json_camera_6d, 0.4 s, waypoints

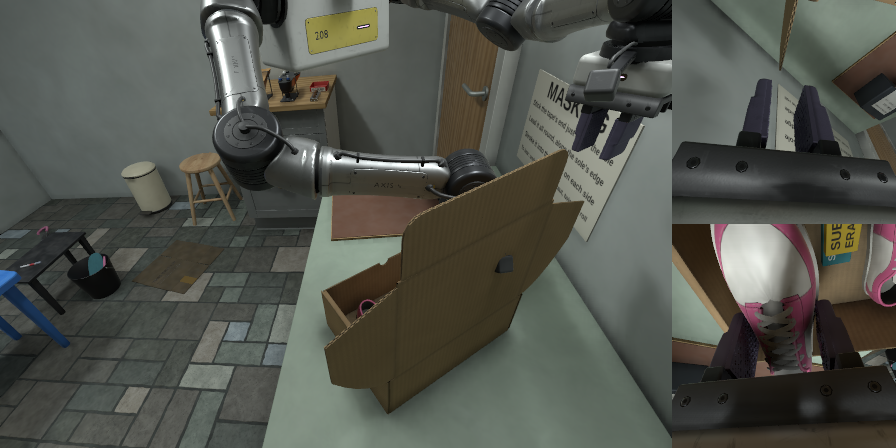R 205 68 584, 6 76 65, -86 37 -35, 53. L 346 -106 419, 9 80 60, -50 -49 72, 24. Base. Camera 564, -9 -79 -60
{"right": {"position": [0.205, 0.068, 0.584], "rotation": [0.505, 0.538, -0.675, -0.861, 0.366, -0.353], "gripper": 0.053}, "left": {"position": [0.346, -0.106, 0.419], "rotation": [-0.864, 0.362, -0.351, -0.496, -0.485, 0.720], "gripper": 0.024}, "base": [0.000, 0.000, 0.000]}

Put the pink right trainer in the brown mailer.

{"right": {"position": [0.211, 0.121, 0.624], "rotation": [0.479, 0.550, -0.684, -0.876, 0.355, -0.328], "gripper": 0.043}, "left": {"position": [0.347, -0.106, 0.419], "rotation": [-0.864, 0.362, -0.351, -0.496, -0.485, 0.720], "gripper": 0.024}, "base": [0.000, 0.000, 0.000]}
